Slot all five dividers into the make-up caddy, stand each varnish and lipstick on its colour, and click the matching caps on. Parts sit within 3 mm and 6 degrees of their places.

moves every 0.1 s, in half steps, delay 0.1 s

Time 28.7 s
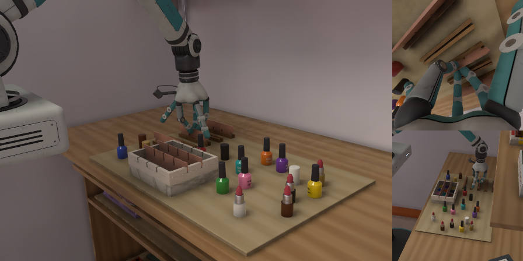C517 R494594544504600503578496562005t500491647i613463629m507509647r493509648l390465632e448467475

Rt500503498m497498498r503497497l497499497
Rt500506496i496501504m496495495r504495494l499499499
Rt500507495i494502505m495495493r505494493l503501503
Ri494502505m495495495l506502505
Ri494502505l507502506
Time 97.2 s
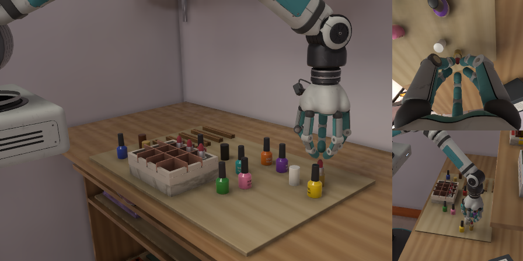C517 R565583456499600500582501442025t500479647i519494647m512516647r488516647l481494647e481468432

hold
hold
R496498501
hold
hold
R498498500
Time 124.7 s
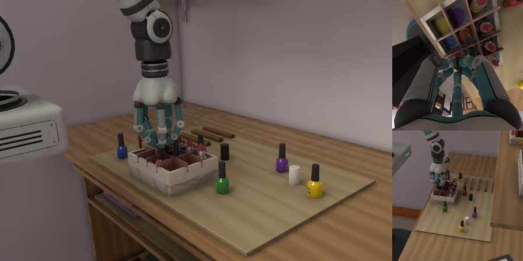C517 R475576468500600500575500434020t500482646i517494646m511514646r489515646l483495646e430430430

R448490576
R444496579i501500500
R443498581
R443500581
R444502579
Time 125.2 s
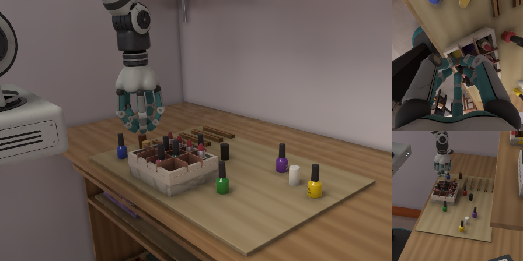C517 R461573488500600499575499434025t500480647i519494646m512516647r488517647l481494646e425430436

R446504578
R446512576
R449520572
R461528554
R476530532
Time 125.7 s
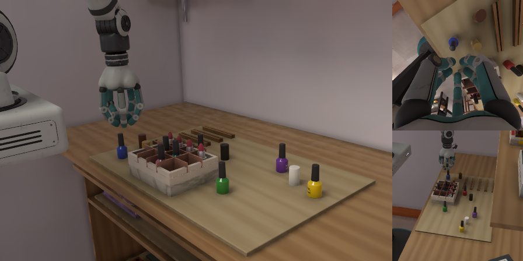C517 R446576510500600499575499434025t500480647i519494646m512516647r488517647l481494646e422435449

R490520512
hold
hold
hold
R500520498t500502500i499500500m499498500r501498500l501500500
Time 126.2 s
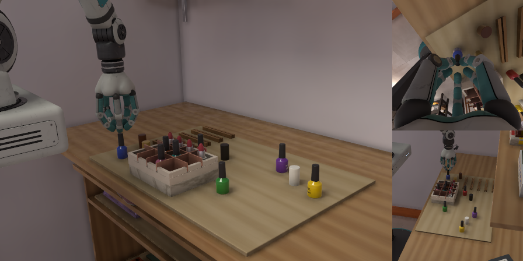C517 R443581514500600500575500434024t500480647i519494646m512516647r488517647l481494646e422438455

R500538500t500505500i496501500m497496500r503496500l504501500
R500530500m497496500r503496500
R500512498t500505500i496502500m496495500r503495500l504502500
R499502496t500504500i495502500r503496500l505502500
Rt500502499i498501499m498497498r502497498l502501499
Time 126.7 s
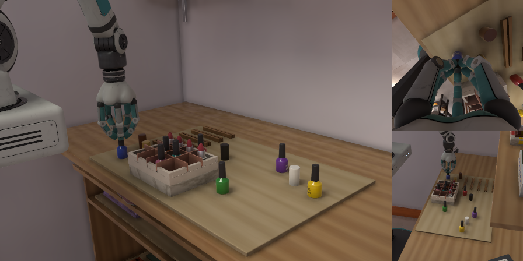C517 R443587515500600500575500434015t500485647i516495647m509512647r491513647l485495646e424441459

Rt500505497i493502496m495493495r505493495l507502496
R501496496t500509494i489504492m492489491r508489491l512504492
R506480487t500510494i488504492m491489491r508488491l513504492
R514462474
R528450454
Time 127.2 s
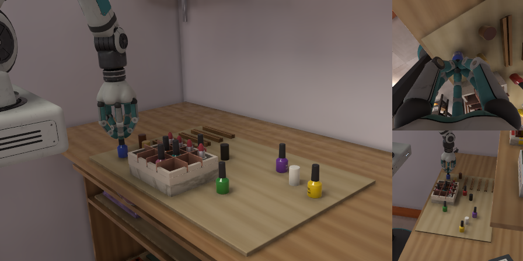C517 R443585514500600500575500434010t500487646i512496645m508510646r492511646l487496645e424440458

R539444436i489504494
R545446429
R546450425
R548452425
R550454422
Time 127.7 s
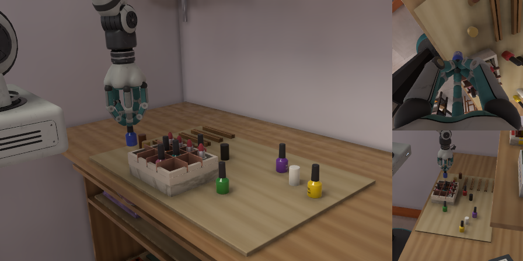C517 R454572498500600501575501434010t500487646i512496645m508510646r492510646l487496645e423431439

R550458422
R548462425
R540476438
R528490456
R515498476
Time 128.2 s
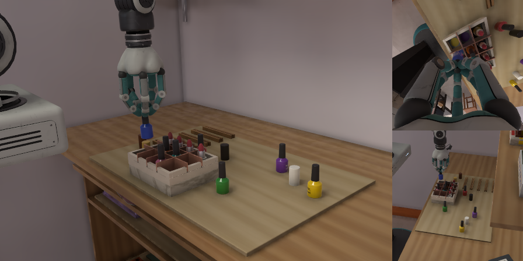C517 R467562478500600501575501434010t500487646i512496645m508510646r492510646l487496645e419427424

hold
hold
hold
R500512498
R500530498
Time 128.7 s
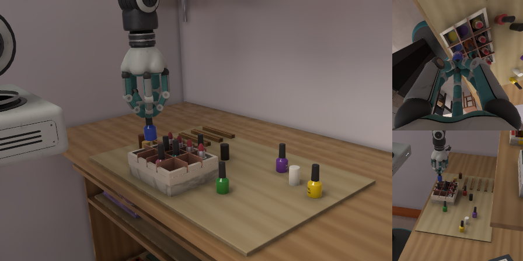C517 R469561475500600500575500434010t500487646i512496645m508510646r492510646l487496645e419427424

R500544500
R502552498
R502552498
R499548496t500510494i490503494m492490493
R497538496
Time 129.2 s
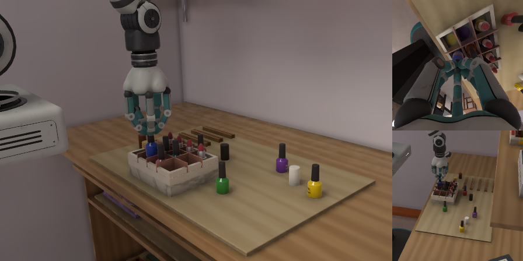C517 R469574476500600500575500434010t500487646i512496645m508510646r492510646l487496645e427430432

R499526496
R500512498
hold
hold
hold
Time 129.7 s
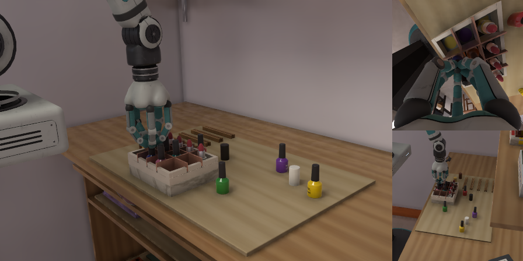C517 R469580476500600500575500434010t500487646i512496645m508510646r492510646l487496645e431432436

R499498496t500505497i495501497m496495496r504494496l507502496
R499500496t500499500i499500500m500499500r500499500l501500500
R499502496i501500500m500501500r500501500l499500500
Rm500501500r499501500
Rt500499500i501500500m500501500l499500500
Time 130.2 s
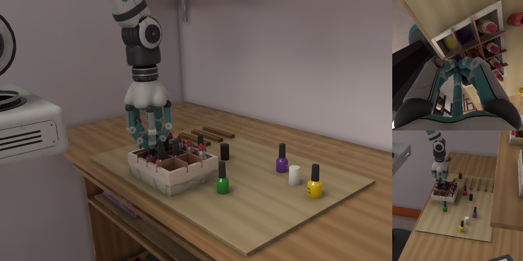C517 R469580476500600500575500434013t500485646i513496646m509511646r492511646l486495646e431432436

Rm501501500r499501500l499499500
R499498496t500496500i504499500m502503500r498503500l496499500
R499492496i504498499m502503499
R500476498i503499500l498499500
R504464501m501502500r499502500l499499500
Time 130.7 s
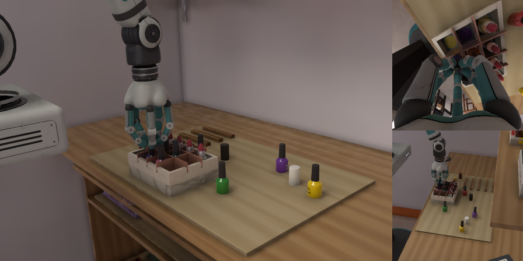C517 R469579475500600500575500434020t500482646i517494645m510514646r490514646l483495646e431432436

R523466521500498500500t500499500i501500501m501502501l499499500
R546476542500496500500i501500501l498500501
R562488556500494500500t500499501r499501501
R567496561500494500500
R567502563500494500500
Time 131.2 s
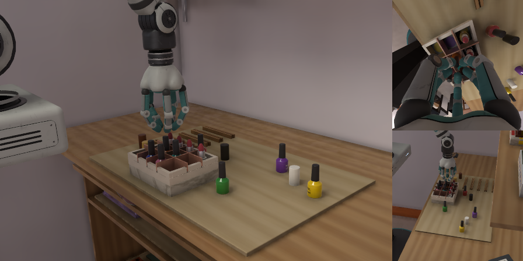C517 R480573486500600500577500436024t500480646i519494646m511516646r489516646l481494647e432432437

R567504561502494500500
R565510558502494500500
R558518552502494500500
R540528539500494498500
R523532521
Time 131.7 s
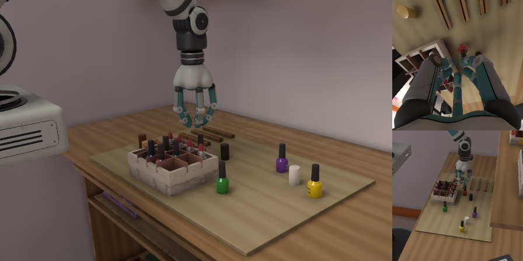C517 R497577503499600500581500441024t500480647i519494646m511516646r488517647l481494647e445442449

R509520507
R502506500502500500500
hold
hold
R499518496t500504500i497501500m498498500r503496500l504501500
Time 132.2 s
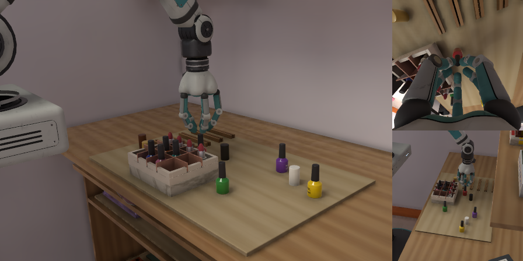C517 R499581505500600500581500442024t500480647i519494646m511516646r488517647l481494647e448446453

R499536496t500506500i496501500m498496500r503495500l505501500
R500532498t500506500i495501500m497496500r504495500l505501500
R500514498t500505499i495501500m497496500r503496499l505502499
R497502496t500502499i498501499m499498499r502497498l503501499
Rt500505497i494502496m496495496r505493495l507502496
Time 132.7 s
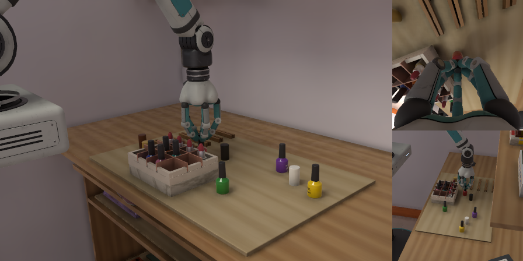C517 R499587505500600500581500442013t500486647i514495647m509512647r491512647l486495647e450449455

Rt500508495i490504493m494491493r507489492l511503493
R500494498t500510495i489504493m493490493r508489492l512504493
R499476496500498500500t500509495m493491494
R496452488
R494432471502494500500
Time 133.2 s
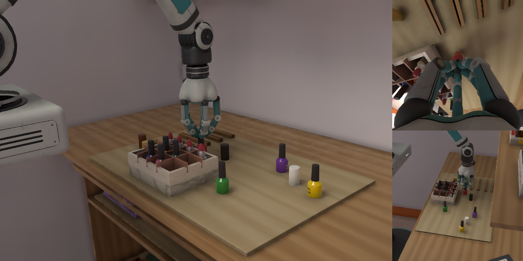C517 R499584504500600500582500442011t500487646i513496645m508511645r492511646l488496645e450448454

R489422453500490500500r507489493
R487426435500488500500
R483436424500488500500t500510494i488504493m492490492r508488492l512504492
R482446416500488500500
R482456412498488500500m492490493
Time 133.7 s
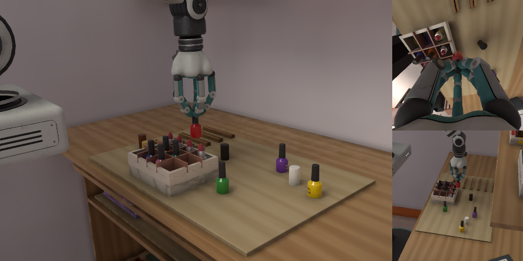C517 R495565489500600501587500451010t500488646i513496645m508511645r492511646l488496645e439436440

R479468408498490502500l512503493
R480478412498490502500
R484498430500490500500
R489514453
R497514476498498500500
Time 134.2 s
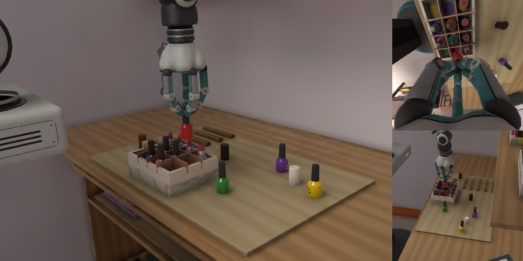C517 R490560467500600501591500459010t500488646i513496645m508511645r492511646l488496645e428429426

R499504492498498500500
hold
hold
R500512498
R500530498
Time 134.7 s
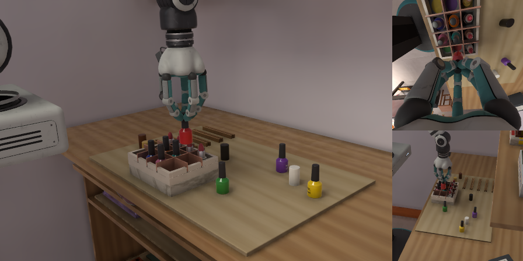C517 R490562466500600500592500460010t500488646i513496645m508511645r492511646l488496645e428429425

R500544498
R500550498
R500552498
R498548498
R497538496
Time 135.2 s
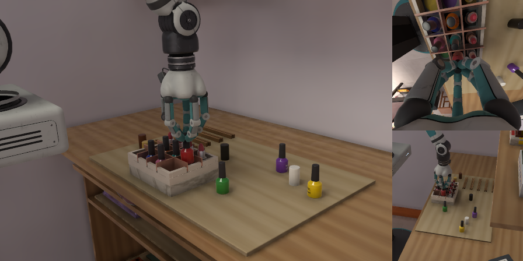C517 R490574466500600500592500460010t500488646i513496645m508511645r492511646l488496645e436432431

R499526496
hold
R500500498
R498498498
hold
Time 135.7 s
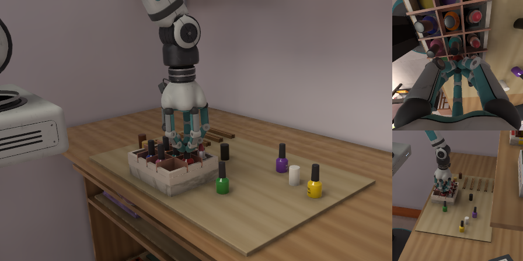C517 R490580466500600500592500460010t500488646i513496645m508511645r492511646l488496645e441434433

hold
hold
R500500498t500505497i494501497m496495496r504494496l506502496
Rt500499500i499500500m500499500r500499500l501500500
R499500496i501500500m500501500r500501500l499500500
R499500496m500501500r500501500
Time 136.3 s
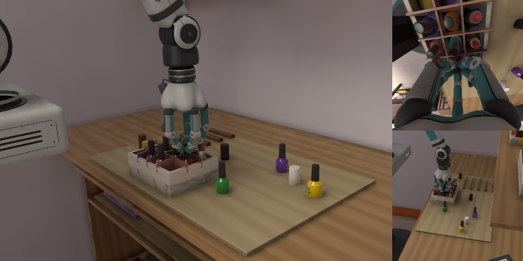C517 R490580466500600500592500460012t500486646i513495646m509512646r492512646l487496646e441435433

Rt500500499i501500499m500501499r499501499l499500499
Rt500499500m501501500
R498498498t500496500i504499500m503503500r497503500l496498500
R500492498t500495500
R500474498t500497500m501502500l498499500
R506458499t500498501l498500501
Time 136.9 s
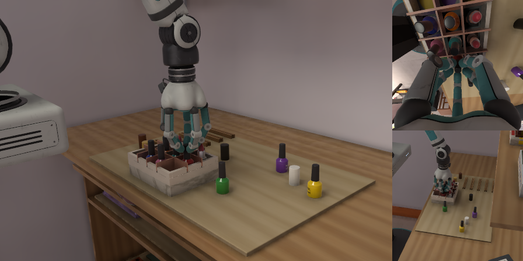C517 R490579466500600500592500460021t500482646i517495645m511515645r489515646l483494645e441434433

R539464505500504500500i501499501m500501501l498500501
R579480513500508500500t500499500r499501500
R598494519500510500500t500499500
R600498518500510500500i501500500
R600498518500510500500
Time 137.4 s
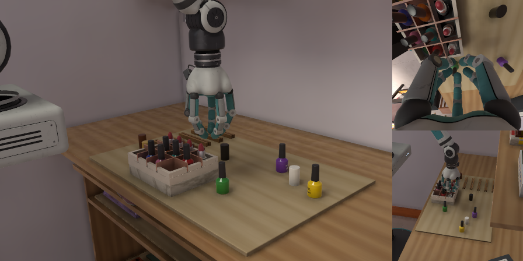C517 R505573469500600500590500456024t500480646i519494646m512516646r488516646l482494646e445436433

R600498518500510500500
R598502519500510498500
R598506519502510498500
R596510519502510498500
R589518516500510498500
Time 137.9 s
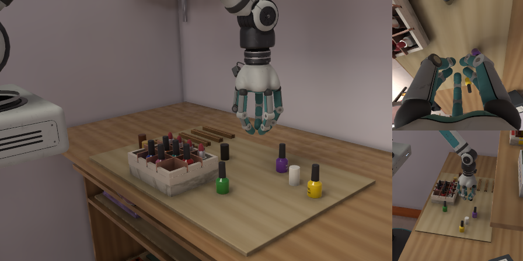C517 R535574475499600500584501446024t500480647i519494646m512516646r488516646l481494646e461448439

R566528511500508500500
R541532506500506500500
R519520503
R504506499502500498500
hold
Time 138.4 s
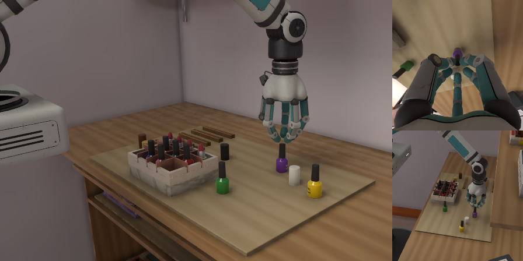C517 R549581478499600500581500442024t500480647i519494646m512516646r488516646l481494646e472461442

hold
R498518500t500502500i499500500m499499500r501499500l501500500
R498536500t500505500i496501500m497496500r503497500l504501500
R498532498t500505500
R500514498t500505500i496501500m497496500r503496500l504501500
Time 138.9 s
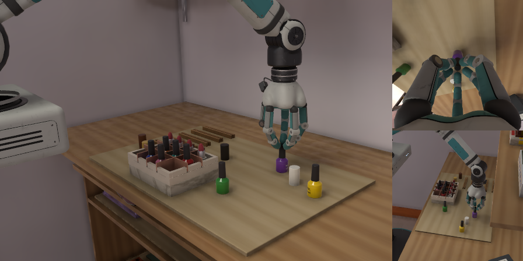C517 R548586478499600500581500442020t500483647i518494646m510514647r489515646l483495646e473463443

Rt500504500i496501500m497496500r502496500l504501500
Ri496501500r502496500l504501500
Rt500502499i498501499m498497498r501498499l503501499
R496496499t500507496i493502496m495492494r505493495l508503495
R482482501t500510494i489504493m492489491r508490492l512504492
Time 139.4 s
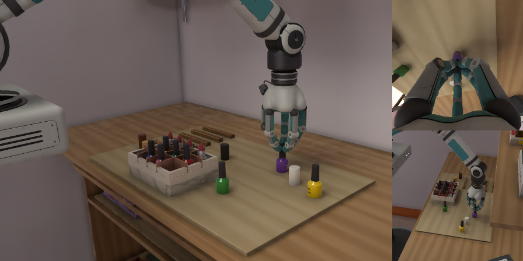C517 R548587478500600500581500442013t500486647i514495647m508511647r491512647l486495647e474464443

R462464505500502500500l512504492
R435454509t500510494i489504493m491489492r507490493l512504492
R413452512500504500500r507489492l512504492
R403454514
R399458514500504500500m491489491
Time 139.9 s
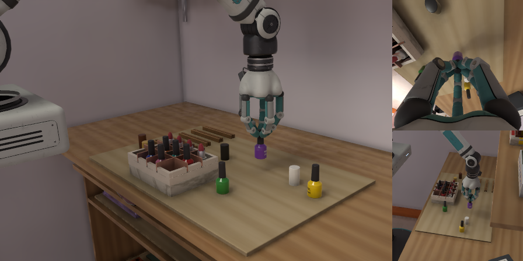C517 R532577481500600500580500440010t500487646i512496645m508511646r492511646l487496645e464453442

R399460514500504500500
R397462514500504502500
R397464514500504502500
R397466514500504502500
R397466514500504502500
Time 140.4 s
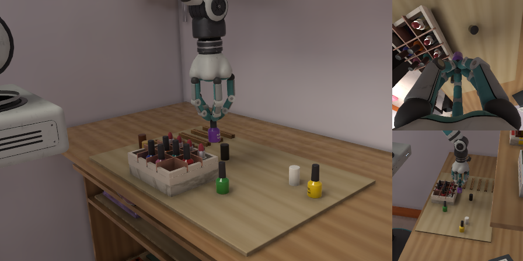C517 R504567485501600500578500437010t500487646i512496645m508510646r492511645l487496645e445438439

R397468514500504502500
R397472514500504502500
R401480514500504502500
R421494511
R445506508500502502500
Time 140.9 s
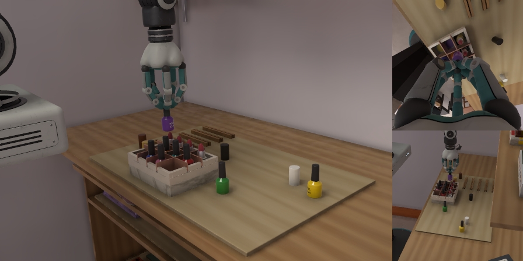C517 R478560489501600500576500435010t500487646i512496645m508510646r492511645l487496645e427430433

R472506502
R492502499
hold
Rt500510494i490503494m490489492l513503493
hold
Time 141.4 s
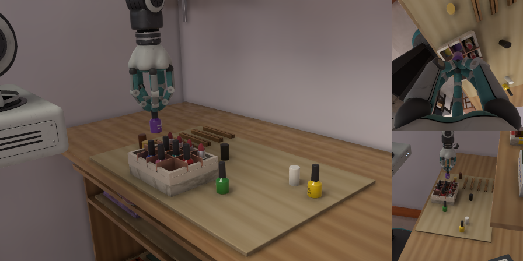C517 R471562490500600500575500434010t500487646i512496645m508510646r492511645l487496645e424429432

R500512498
R500528498
R500542498
R499552496
R499554496
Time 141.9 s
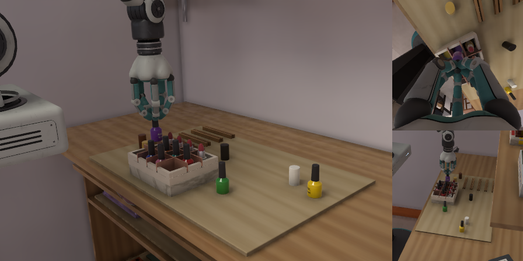C517 R471569491500600500575500434010t500487646i512496645m508511646r492511645l487496646e427431436

R499548496
R500536498
R500524498
R500512498
hold
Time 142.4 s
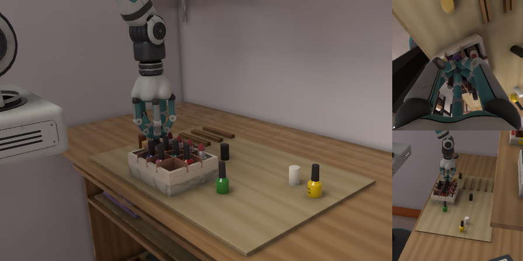C517 R471580491500600500575500434010t500487646i512496645m508511646r492511645l487496646e433435443

R499498496
hold
Rt500508495i493502496m493492494r505492495l510502494
Rt500503498i498501498m497497498r502497498l503501498
R499500496t500499500i501500500m500501500r500501500l499500500
hold
R499502496t500499500m500501500r500501500l499500500
